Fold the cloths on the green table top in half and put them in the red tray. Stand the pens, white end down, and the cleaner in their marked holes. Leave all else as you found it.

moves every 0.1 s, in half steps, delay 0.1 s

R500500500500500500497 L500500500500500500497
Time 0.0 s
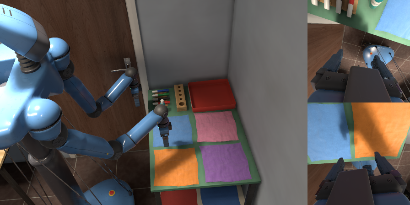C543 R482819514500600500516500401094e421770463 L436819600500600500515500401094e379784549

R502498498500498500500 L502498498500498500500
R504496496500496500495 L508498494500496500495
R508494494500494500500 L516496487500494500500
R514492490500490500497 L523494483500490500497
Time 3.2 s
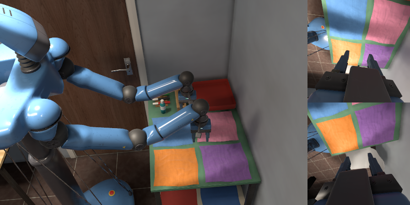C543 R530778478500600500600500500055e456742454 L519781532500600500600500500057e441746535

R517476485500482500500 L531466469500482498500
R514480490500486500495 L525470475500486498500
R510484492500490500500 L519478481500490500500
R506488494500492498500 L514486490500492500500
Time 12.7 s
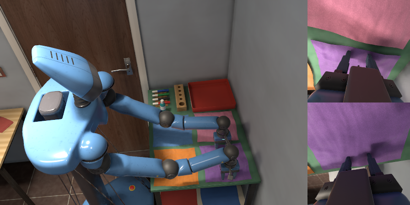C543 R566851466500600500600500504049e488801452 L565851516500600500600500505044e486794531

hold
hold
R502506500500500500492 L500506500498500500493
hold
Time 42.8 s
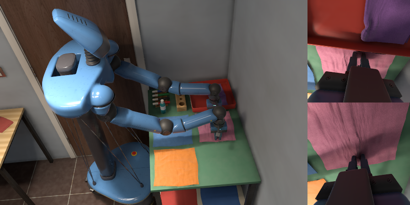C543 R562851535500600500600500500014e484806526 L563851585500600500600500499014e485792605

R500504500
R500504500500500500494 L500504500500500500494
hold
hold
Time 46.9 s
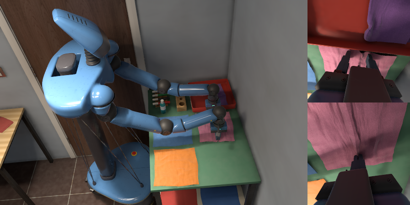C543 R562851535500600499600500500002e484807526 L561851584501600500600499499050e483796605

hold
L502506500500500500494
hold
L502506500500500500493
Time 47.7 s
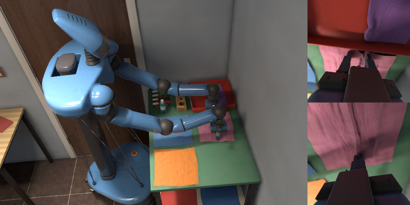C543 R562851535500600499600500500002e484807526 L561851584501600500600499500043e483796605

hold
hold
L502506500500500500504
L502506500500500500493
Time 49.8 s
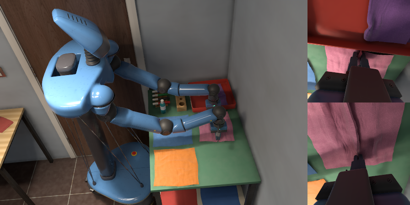C543 R562851535500600499600500500002e484807526 L561851584501600500600499500013e484795604

L500506500500502500495
hold
L500506500500500500500
hold
L500506500500500500495
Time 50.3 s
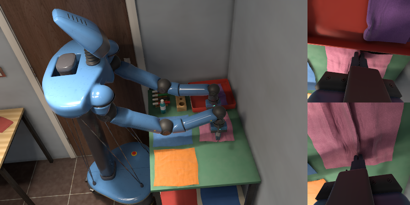C543 R562851535500600499600500500002e484807526 L561851584501600500600499499006e484795604

hold
hold
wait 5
R502498500 L498502500
R502492500502500498500 L500496500500498498500
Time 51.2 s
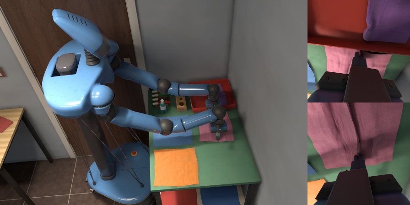C543 R562851535500600499600500500002e484807526 L562851584501600500600499499002e484795604

R502482500502498496500 L502484500
R502474500500498494500 L502472500500498496500
R502466500500498494500 L504464502500498494500
R502464500500498494500 L504464502500498494500
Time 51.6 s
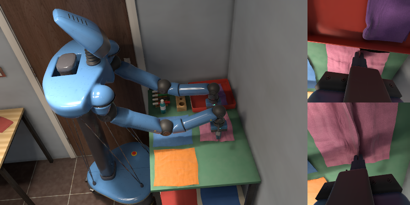C543 R563848535503600500600497501002e484807526 L562848584503600500600497501002e483797605

R506462500500498492500 L506462502500498492500
R506462500500498492500 L506462500502498492500
R508462500502500492500 L508462500502500492500
R508462500502500490500 L510460500500500490500
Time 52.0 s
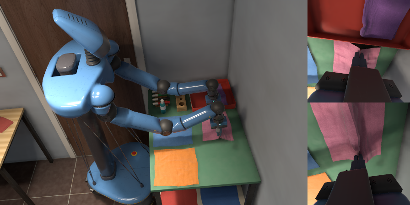C543 R564840535508600500600492502002e484807526 L563840585508600500600492502002e482798604

R512458500500500488500 L512458500500500488500
R514456502500500486500 L514458502502500488500
R518456501502500486500 L516456501502500488500
R518458501502500488500 L518456501502500486500
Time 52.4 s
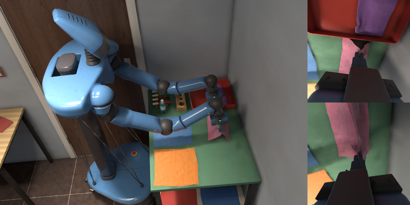C543 R566831535517599501599483502002e484806526 L566831585517599501599483502002e483797604

R520456503500500488500 L520456501500500486500
R520456505500500486500 L520456505500500486500
R522454507500500486500 L522456509502500486500
R524454509502500486500 L522454509502498486500
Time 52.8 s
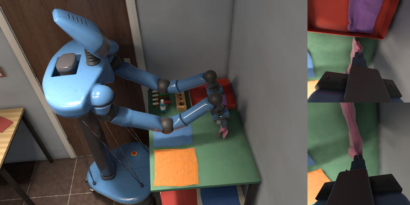C543 R571821536526597501596474502002e486804527 L570822585526596501596474502002e483796604

R526454511502498486500 L524454509500498488500
R526456511500498488500 L524456511500498488500
R526460513500500488500 L524458513500500486500
R527464515500500488500 L525464515502500486500
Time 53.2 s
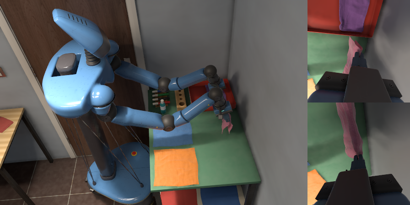C543 R577812538535594501593465503002e488799528 L576812587535594501594465503002e485792604

R525468515500498488500 L523468515502498488500
R523474515502498488500 L521474515500498490500
R521478517502500490500 L519480519500500492500
R517484523500500492500 L517484523500500492500
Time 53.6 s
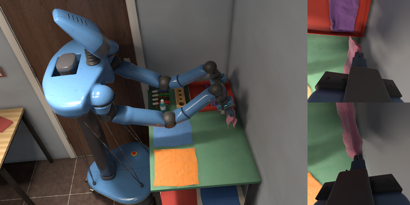C543 R582805541543590502590457503002e490795530 L581805591543590502590457504002e487789606

R515486533500500492500 L515484533500500492500
R514486544500500494500 L513486542500500492500
R512486550500500494500 L510488550500500494500
R510488554500498494500 L510488554500498494500
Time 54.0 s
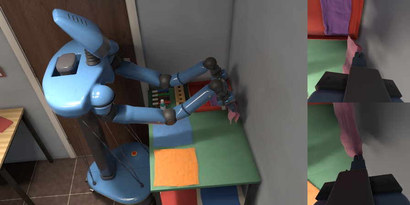C543 R586801548548588502588452503002e491792534 L584801597548588502587452503002e487789609

R510488558500498494500 L508488558500498494500
R508488560500500494500 L508490560502500494500
R506492560500500494500 L508492560502500494500
R508492560502500492500 L506492560500500494500
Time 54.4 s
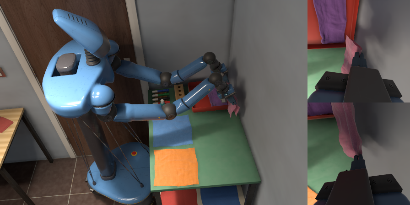C543 R588799561551586502586449504002e491788541 L586799610552585502585448504002e488791616

R508494558502500492500 L506494558500500494500
R506496554500500494500 L506496554500500494500
R506498552500500494500 L506498552500500492500
R506500552500500492500 L506502552502500492500
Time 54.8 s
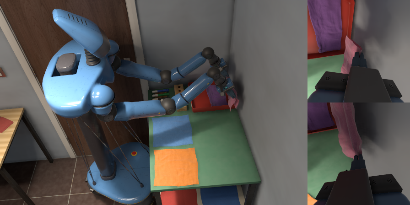C543 R590798573555583502583445504002e490784547 L588798623555583502583445504002e488792623

R506504554502500490500 L506504554502500492500
R506506556502500490500 L506504558500500490500
R504508558502500490500 L506508558500500490500
R504510558500498490500 L504512558500500490500
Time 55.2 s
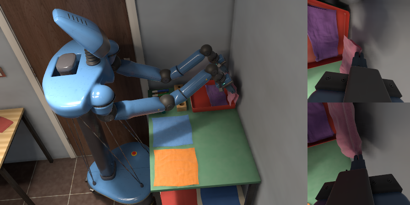C543 R592799585561580502579439503002e488782553 L589799635561580502579439504002e486795630

R504512554500500490500 L504512556502500490500
R504512550502500490500 L504514550502500490500
R504514544502500490500 L506514544502498490500
R505514538500500490500 L505514538500498490500
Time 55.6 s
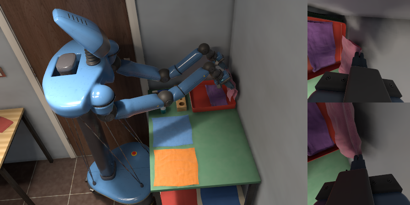C543 R593802597566575503575434503002e486780559 L591802647566575503575434503002e484799636

R505514528500500492500 L505514526500500492500
R505516520502500494500 L505514520502500494500
R504520512502500494500 L504518512502500494500
R504522506500500494500 L504522506500500494500
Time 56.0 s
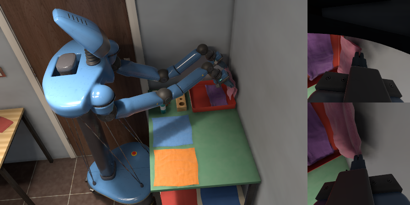C543 R594805604570571503571429503002e485778562 L592805653570571503571430503002e482802639

R506526504 L504526504500500494500
R506526504500500496500 L506528504
R504526502500500494500 L504528502500500496500
R502526502 L504524502500500496500
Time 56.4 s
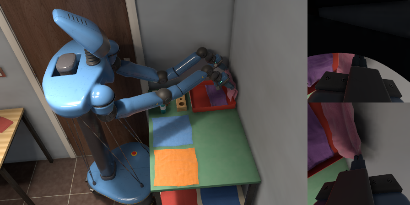C543 R595811605573568503568427503002e484779563 L593811655573569503568427503002e480805639

R502518502 L502518502
R502510502500498498500 L502512502500500498500
R500506500 L500506500
hold
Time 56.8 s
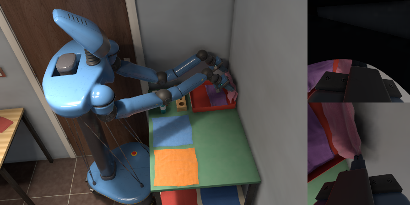C543 R596815606574567503567426503002e484781563 L594816655574567503567426503002e478807639

hold
hold
R500498500
hold
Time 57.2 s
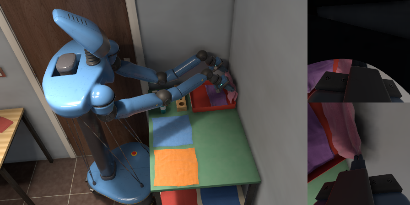C543 R596816605574567503567426504002e484781563 L594816655574567503567426503002e478808639

L498496500
hold
hold
hold
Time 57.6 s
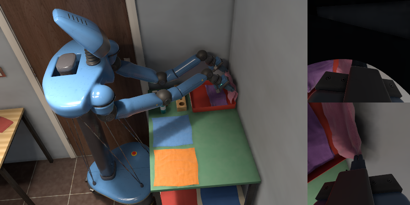C543 R596816606574567503567426504002e484781563 L594815655574567503567426503002e478808639

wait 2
R498502500 L498502500
R496506500 L496506500
R492510498 L492510500
R490512498 L490512500
R490514500 L490514500
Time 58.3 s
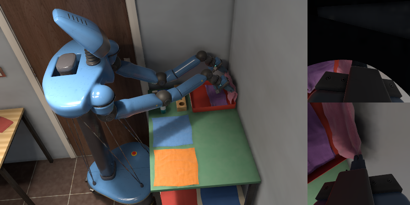C543 R595817605574567503567426504002e483783562 L593817655574567503567426503002e477809639

R490516500 L490514498
R492514500500502500500 L492514498
R494514498 L494514500
R494512498500500502500 L494514500500500502500
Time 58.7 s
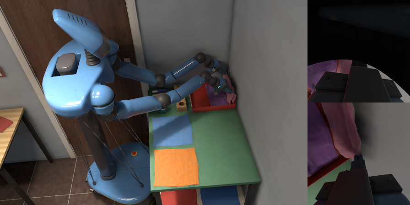C543 R593820605574567503567426503002e482788562 L591820655574567503567426503002e475812639

R494512498 L494512500500500504500
R494512500500500504500 L492512498500500504500
R492514500500500504500 L492512498500500504500
R492512500500500504500 L492512500500500504500
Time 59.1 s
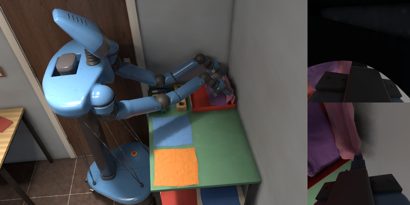C543 R592824605573569503569427503002e481789562 L590823655573569503569427503002e474813639

R490514498500500504500 L492514500500500504500
R490514498500500506500 L490514500500500504500
R488514498 L488512498500500504500
R488510498500500504500 L486512498498500506500
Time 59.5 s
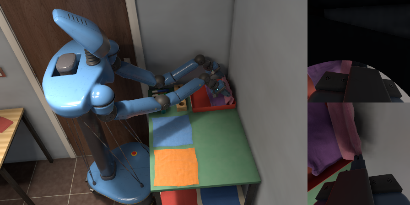C543 R590827605570571503571430503002e481790562 L588827655570571503571430503002e473814639

R484512499498500506500 L484512499498500506500
R484510499498500506500 L484512499500500506500
R482512501500500506500 L482512499500500506500
R482514499500500506500 L482510499500500506500
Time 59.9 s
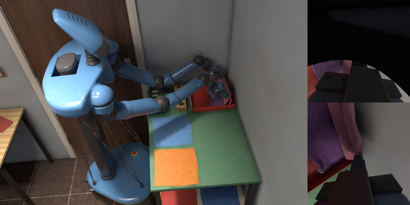C543 R587829605567574503574433504002e480793561 L585830655567574503574433504002e472815639

R482512499500500506500 L482512501500500506500
R482514499500500506500 L482514499500500506500
R482514499498500506500 L482516499498500506500
R480514499498500508500 L482514499498500508500
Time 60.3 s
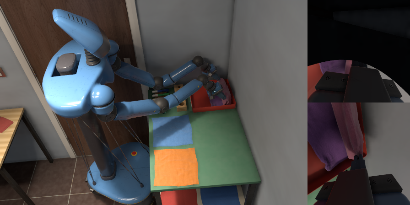C543 R583832605564577503577436503002e478796561 L581832654564577503577436504002e471817638

R480514499500500508500 L480516499500500508500
R480518499500500508500 L478516499500500508500
R478518499500500508500 L478516499500500508500
R478514499500500508500 L480516499500500508500
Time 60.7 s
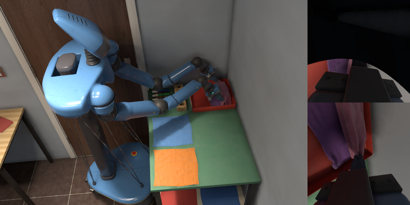C543 R579836605559581503581441504002e477799561 L577836654559581503580441504002e469819638

R480514499498500508500 L480516499498500508500
R482516499498500508500 L480514499498500508500
R482514499500500508500 L480514501500500508500
R480512499500500508500 L482514499500500508500
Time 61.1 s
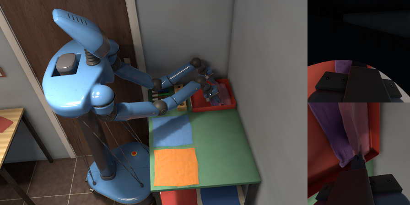C543 R574840604554584502584446504002e476801560 L572839654554584502584445504002e468820638

R480512499500500508500 L482512499500500508500
R480514499498500508500 L480510499500500508500
R482512499498500508500 L480512499498500508500
R482512501500500508500 L482512499498500508500
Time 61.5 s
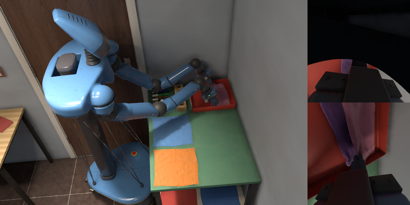C543 R570843604549587502587451504002e475803560 L568842654550587502587450504002e466822638

R482510501500500508500 L482512499500500508500
R484510499498500508500 L484510499500500508500
R486508498500500506500 L486508498500500508500
R490506498500500504500 L490506500
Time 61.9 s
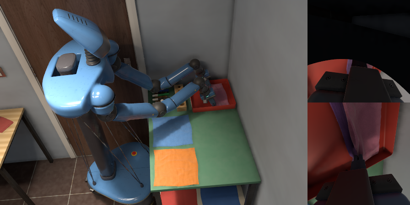C543 R567845604544590502590456504002e474803560 L564845654545589502589455504002e465823638

R494504498 L494504500
R496500500500500502500 L496500500500500502500
hold
hold
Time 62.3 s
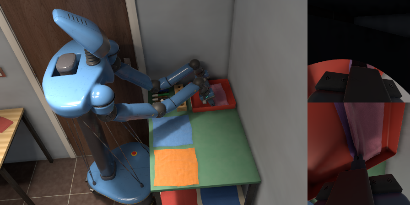C543 R565846604542591502591458504002e474804560 L563846654542591502591458504002e465823638

hold
hold
L500500500
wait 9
R500500500500500500520 L500498500500500500519
hold
hold
hold
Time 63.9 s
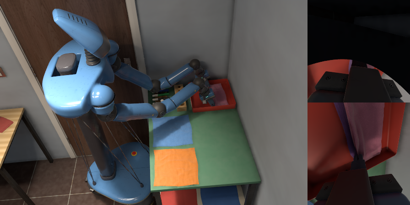C543 R565846604542591502591458504002e474804560 L563846654542591502591458504004e465823638

hold
hold
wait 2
R498498500 L498498498
R496494500 L496496498
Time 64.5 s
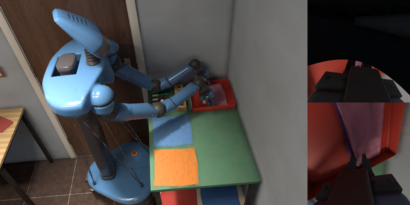C543 R565846604542591502591458504022e474804560 L563846654542591502591458504021e466822638

R494490500 L494492500
R492486498500500502500 L492486500498500502500
R490482498 L490480500
R490478498500500502500 L490478498500500502500
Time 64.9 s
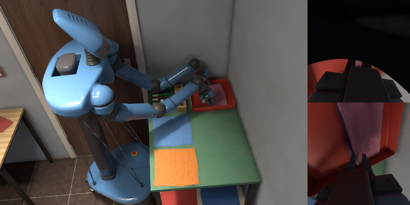C543 R564844604542591502591458504022e473805560 L562844653541591502591459504021e465823638

R490478500500500504500 L490478498500500504500
R492478500 L492476498
R496476498498500504506 L496476498500500504507
R498472494498500506500 L498472494500500504500
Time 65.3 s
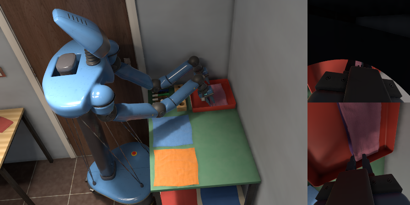C543 R562840604540592502592460504022e473804560 L560840653540592502592460504021e466822638

R500468490500500504512 L500468490500500504513
R499468484500500506500 L500468486500500506500
R501470484500500506506 L502470486500500506513
R502476488 L502476488500500504500
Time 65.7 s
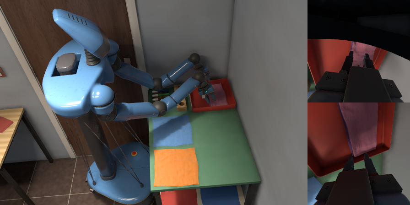C543 R562833602536593502593464505034e476801560 L560833651536593502593464504034e470818638

R500486492500500502500 L500486492
L498494498500500502500
R500498500
hold
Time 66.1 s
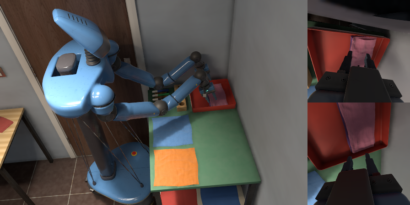C543 R562830600534594502594466505040e477800559 L560830650534594502594466504040e472816637

hold
R500496500 L500496500
R500488500e500488502 L500488498e500490500
R498478500e500476500 L500476498e500476500
